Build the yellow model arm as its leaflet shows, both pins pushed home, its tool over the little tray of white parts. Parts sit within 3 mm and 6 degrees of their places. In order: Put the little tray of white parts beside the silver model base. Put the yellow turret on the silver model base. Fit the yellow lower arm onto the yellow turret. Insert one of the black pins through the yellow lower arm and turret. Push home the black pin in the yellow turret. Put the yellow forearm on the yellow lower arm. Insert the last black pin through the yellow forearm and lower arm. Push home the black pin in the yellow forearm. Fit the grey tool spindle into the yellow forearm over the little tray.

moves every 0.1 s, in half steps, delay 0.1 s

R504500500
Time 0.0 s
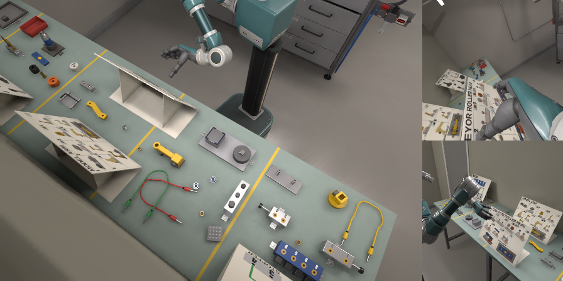C562 R459697431417546467464502593096t515488623i521606624m504606625r487607622l472604602e475634481

R504494500
R504482500e500484498
R502464500e500466498
R502450500e500454500
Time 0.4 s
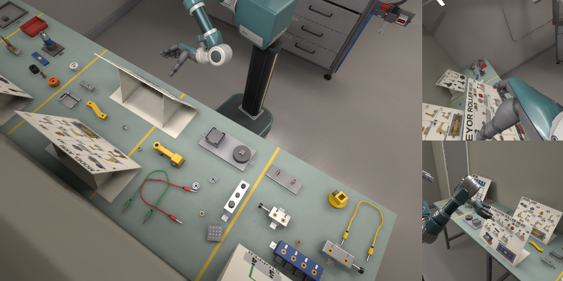C562 R459695431417546467464502593096t515488623i521606624m504606625r487607622l472604602e475633482

R504444500e500452502
R504444500e500452502
R504450500e500454500
R502458500e500458498
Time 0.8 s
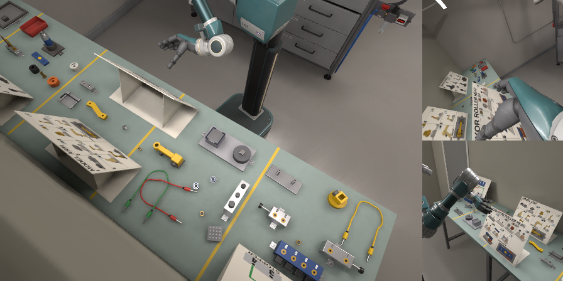C562 R459684431417546467464502593096t515488623i521606624m504606625r487607622l472604602e475623482

R502462500e498462496
R504472500e497468492
hold
hold
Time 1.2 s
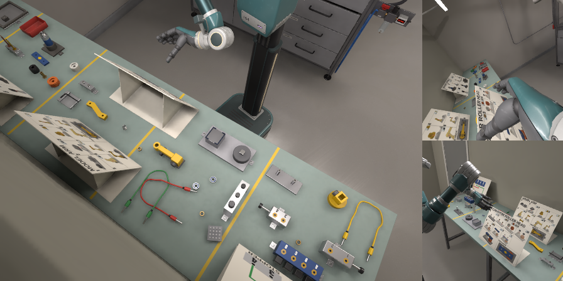C562 R459677431417546467464502593096t515488623i521606624m504606625r487607622l472604602e475615482

hold
hold
hold
R506504497498500496500t500501500i500499500m500499500r500499500l500499500e504498498
R511512495497498492500t500506501i500494501m500493500r500493500l500495503e508494499
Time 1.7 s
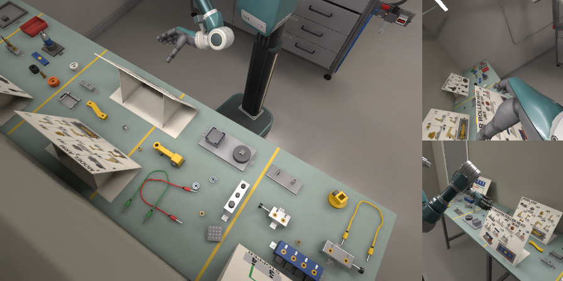C562 R459678431417546467464502593096t515488623i521606624m504606625r487607622l472604602e475614481

R517522490495496485500t500509501i500492501m500488500r500488500l500492504e510492497
R523532488494494479500t500508501i500493501m500489500r500489500e500502498
R530544483493494471500t500506500i500495500m500495500r500495500l500498501
R536552479491492465500t500505500i500495500m500497500r500498500l500499501
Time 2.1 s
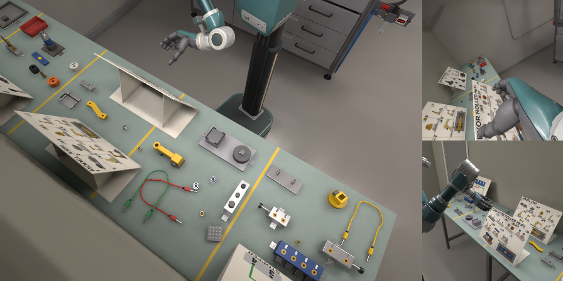C562 R461682429423552464463508592084t515497624i521597625m504595625r488595622l472597606e476613481

R540552478490492463500t500502500i500499500m500499500r500499500l500498501
R542552478488492463500t500509501i500496501m500496500
R544548478488492463500t500501500i500499500m500499500e460540502
R549544477488492461500t500499500
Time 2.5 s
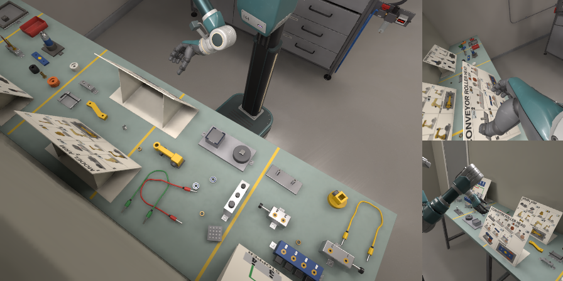C562 R469693425440567456462524589075t515502625i521593626m504592625r488593622l472594607e471618481

R551540477488494461500m500501500
R553536477488494463500m500501500l500501500
R554532477488494463500
R557528475488496461500
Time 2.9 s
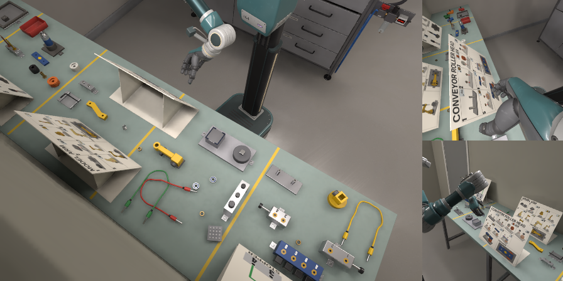C562 R480702420461576448468541585075t515502625i521592626m504592625r488593622l472594608e464626481

R557524475486498460500
R558520478486498462500
R558514478486496462500
R558508478486498462500
